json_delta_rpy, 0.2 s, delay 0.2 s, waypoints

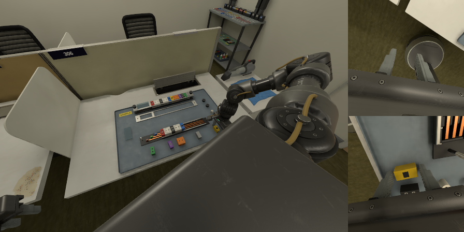R 264 -507 27, 0 0 -100, 97 -23 0, 55. L 360 350 207, 0 0 -100, 0 -100 0, 42. Base. Head -36 53. Camera 111 -44 687, 49 -36 -80, -59 -81 0

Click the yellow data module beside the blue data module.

{"right": {"position": {"x": 0.0, "y": 0.1, "z": 0.2}, "rotation": {"roll": 0.4, "pitch": -0.3, "yaw": -0.5}, "grip": 0.14}, "left": {"position": {"x": -0.2, "y": 0.2, "z": 0.0}, "rotation": {"roll": 0.1, "pitch": 0.1, "yaw": -0.1}}}
